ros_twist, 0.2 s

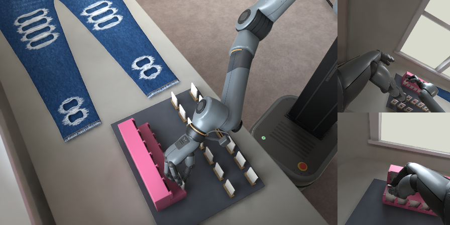R 760 -162 119, 33 37 -87, 88 -45 15, 0, tips 16 38 124, 24 52 125, 6 54 124, -13 42 57. L 528 152 398, 23 -85 -47, -96 -26 0, 96, tips 17 13 122, 29 -106 124, 6 -107 125, -18 -107 121. Camera 951 14 946, -34 -37 -86, -69 72 -4

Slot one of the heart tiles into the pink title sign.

right_twist: {linear: {x: 0.002, y: 0.006, z: -0.003}, angular: {x: -0.10, y: -0.01, z: -0.02}}
right_gripper: {position: 0.000}
right_thumb: {thumb_x: 0.000, thumb_y: 0.000, thumb_z: 0.000}
right_index: {index_x: 0.000, index_y: 0.000, index_z: 0.000}
right_middle: {middle_x: 0.000, middle_y: 0.000, middle_z: 0.000}
right_ring: {ring_x: 0.000, ring_y: 0.000, ring_z: 0.000}
left_twist: {linear: {x: 0.000, y: 0.000, z: 0.000}, angular: {x: 0.00, y: 0.00, z: 0.00}}
left_gripper: {position: 0.096}
left_thumb: {thumb_x: 0.000, thumb_y: 0.000, thumb_z: 0.000}
left_index: {index_x: 0.000, index_y: 0.000, index_z: 0.000}
left_middle: {middle_x: 0.000, middle_y: 0.000, middle_z: 0.000}
left_ring: {ring_x: 0.000, ring_y: 0.000, ring_z: 0.000}
